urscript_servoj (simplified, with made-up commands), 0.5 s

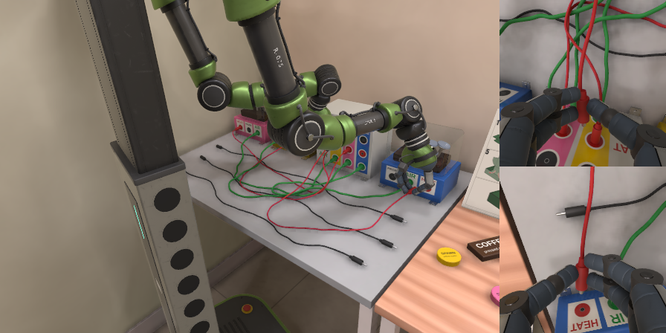R joints 3 9 79 -33 -78 -98, 538 -288 86, 3 11 -99, -18 98 10, 5, tips 0 -13 144, 12 10 146, -12 10 146. L joints -31 10 87 -22 -112 -47, 479 11 135, 15 -21 -97, -25 94 -24, 6, tips 0 12 144, 12 -10 145, -12 -10 146. Torso joints 829. Base. Camera -267 -834 701, 41 77 -49, 86 -51 -10
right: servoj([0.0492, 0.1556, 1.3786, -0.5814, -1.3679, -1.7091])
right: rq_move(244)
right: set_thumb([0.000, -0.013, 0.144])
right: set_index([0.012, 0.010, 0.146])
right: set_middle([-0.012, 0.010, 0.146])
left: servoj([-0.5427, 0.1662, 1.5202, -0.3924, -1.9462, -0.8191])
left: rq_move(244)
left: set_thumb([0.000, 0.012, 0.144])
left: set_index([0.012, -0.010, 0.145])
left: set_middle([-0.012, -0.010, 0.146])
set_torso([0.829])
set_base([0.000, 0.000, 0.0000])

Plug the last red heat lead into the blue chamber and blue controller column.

right: servoj([0.0564, 0.2970, 1.0854, -0.5800, -1.1508, -1.7456])
right: rq_move(255)
right: set_thumb([0.000, 0.006, 0.135])
right: set_index([0.012, -0.005, 0.139])
right: set_middle([-0.012, -0.007, 0.139])
left: servoj([-0.6152, 0.4232, 1.0627, -0.3798, -1.7467, -0.7830])
left: rq_move(255)
left: set_thumb([0.000, -0.006, 0.135])
left: set_index([0.012, 0.003, 0.139])
left: set_middle([-0.012, 0.006, 0.139])
set_base([0.000, 0.000, -0.0001])
